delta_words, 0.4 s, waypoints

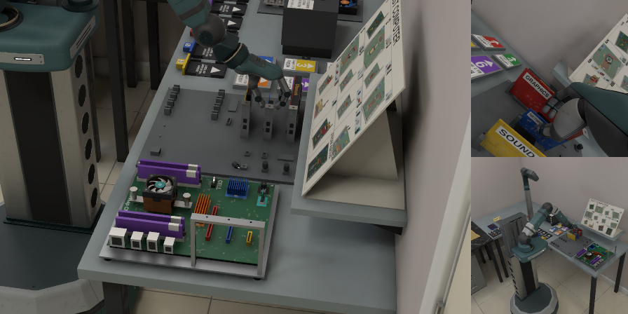R 106 966 1501, 17 99 -2, 97 -17 -15, 21, tips 16 29 124, 24 64 125, 6 65 125. Base. Camera 1040, 1 60 80, 100 -2 0

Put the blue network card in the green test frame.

R left 1 down 6 tipaway 0 close 2t500502500i500498500m500498500 B500500500
